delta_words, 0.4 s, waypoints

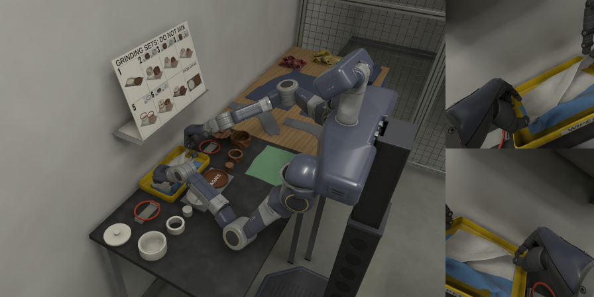R -151 1047 1317, -31 95 -2, -83 -26 48, 0, tips 15 38 125, 17 53 126, 7 45 63, -10 43 56, -22 41 51. L -235 1093 1142, -7 95 31, 85 22 -49, 23, tips 15 -21 124, 15 -73 126, 7 -44 74, -10 -40 66, -22 -39 59. Base. Camera 1170, 0 63 78, 100 -1 0

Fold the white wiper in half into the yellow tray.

R left 6 up 29 near 17 tipaway 5 tipleft 9t501515495i502486495m500500500r500500500l500500500 L up 26 near 20 tipaway 5 cw 1 tipleft 2 close 1t500499500i499500500m500500500r500500499l500500500 B500500500
